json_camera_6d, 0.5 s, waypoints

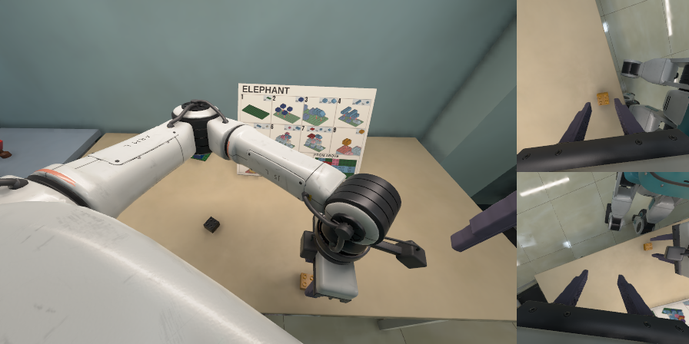R 334 116 263, 0 69 73, -87 -37 34, 70. L 113 217 397, 0 69 73, -19 71 -67, 54. Base. Head 30 47. Camera 503, 0 -69 -73
{"right": {"position": [0.334, 0.116, 0.263], "rotation": [-0.501, 0.628, -0.596, -0.866, -0.366, 0.341], "gripper": 0.070}, "left": {"position": [0.113, 0.217, 0.397], "rotation": [0.983, 0.138, -0.124, -0.185, 0.714, -0.675], "gripper": 0.054}, "base": [0.000, 0.000, 0.000], "head": [0.524, 0.813]}

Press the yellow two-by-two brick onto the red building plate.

{"right": {"position": [0.333, 0.116, 0.264], "rotation": [-0.501, 0.629, -0.595, -0.866, -0.364, 0.344], "gripper": 0.070}, "left": {"position": [0.113, 0.229, 0.409], "rotation": [0.983, 0.133, -0.125, -0.183, 0.715, -0.675], "gripper": 0.046}, "base": [0.000, 0.000, 0.000], "head": [0.524, 0.813]}
